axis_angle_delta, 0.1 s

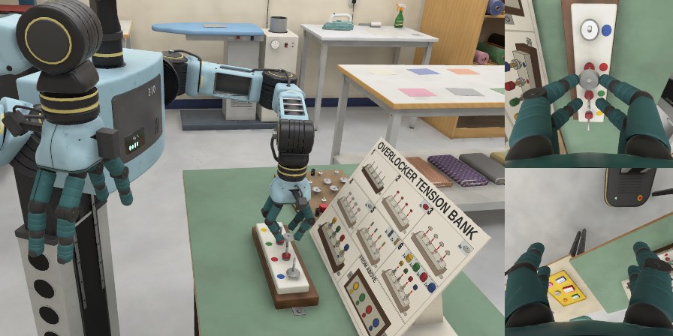R 260 -398 348, 0 0 -100, 0 100 0, 112, tips 19 -66 131, 19 66 131, -19 66 131, -19 -66 131. L 439 27 106, 0 0 -100, -89 -45 0, 24, tips 19 20 131, 19 -20 131, -19 -16 130, -19 17 130. Base. Camera 578 -807 660, -23 87 -44, 96 28 5

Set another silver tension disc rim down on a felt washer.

right position: 0.0 0.0 0.0; rotation: 0.25 -0.96 -0.09 0.1
left position: -0.1 0.0 -0.5; gripper: 0.9; thumb: 0.0 -0.3 -0.1; index: 0.0 0.5 -0.2; middle: 0.0 0.0 0.0; ring: 0.0 0.0 0.0
base: 0.0 0.0 0.0
